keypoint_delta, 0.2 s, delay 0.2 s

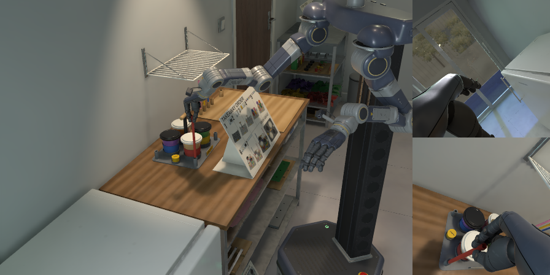R -97 768 1569, -3 100 -3, -69 0 73, 2, tips 15 36 124, 24 50 126, 6 55 126, -10 41 60, -21 40 55. L 303 723 1090, -36 87 -34, 63 50 59, 96, tips 15 12 123, 21 -106 124, 4 -106 125, -13 -107 122, -28 -104 102. Base. Camera 1009, -2 48 88, 100 5 0

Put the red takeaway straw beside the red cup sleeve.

R500512498495500505501500499t500505498i499498499m500497499r500500500l501500500 L500500500 B500500500
